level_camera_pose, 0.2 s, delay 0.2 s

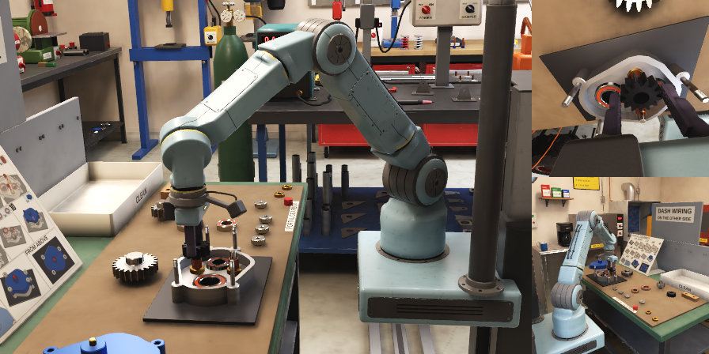R -149 471 1088, -1 100 0, 11 1 99, 50. Base. Camera 563, -1 30 95, 100 3 0
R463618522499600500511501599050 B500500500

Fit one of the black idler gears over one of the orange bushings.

R463620522499600500511500599041
